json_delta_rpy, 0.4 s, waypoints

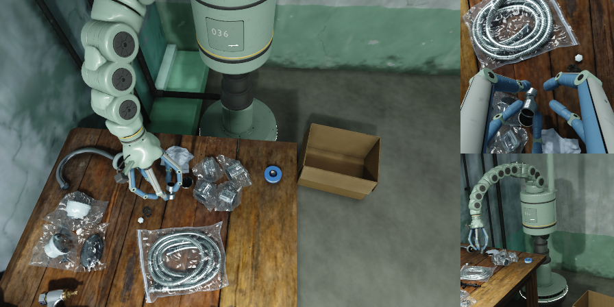R 674 -54 109, 20 18 -96, -80 -54 -27, 40, tips 0 -26 191, 24 -8 191, 15 20 191, -16 22 192, -27 -9 192. Camera 931 219 833, -48 -14 -87, -21 98 -4

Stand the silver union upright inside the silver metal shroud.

{"arm": {"position": {"x": -34.7, "y": 9.7, "z": -2.1}, "rotation": {"roll": 5.2, "pitch": 10.8, "yaw": -12.6}, "grip": 0.14, "thumb": {"thumb_x": 0.0, "thumb_y": 0.4, "thumb_z": 0.2}, "index": {"index_x": 0.3, "index_y": -0.1, "index_z": 0.1}, "middle": {"middle_x": 0.1, "middle_y": 0.3, "middle_z": 0.1}, "ring": {"ring_x": 4.0, "ring_y": -5.9, "ring_z": -1.6}, "little": {"little_x": 8.3, "little_y": 3.1, "little_z": -2.2}}}
